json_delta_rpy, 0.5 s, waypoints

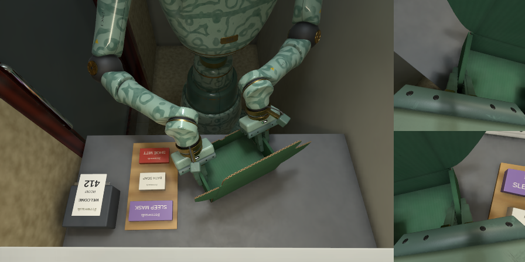R 530 -200 889, 49 10 -87, 21 -98 0, 9. L 478 14 887, 50 10 -86, 22 -98 1, 9. Base. Camera 708 -246 1597, -43 9 -90, 26 96 -2

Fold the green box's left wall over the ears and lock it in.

{"right": {"position": {"x": 1.0, "y": -0.5, "z": -1.4}, "rotation": {"roll": 0.0, "pitch": 0.5, "yaw": 0.4}, "grip": 0.00}, "left": {"position": {"x": 1.1, "y": -0.5, "z": -0.4}, "rotation": {"roll": 0.3, "pitch": 0.6, "yaw": -0.5}, "grip": 0.04}}
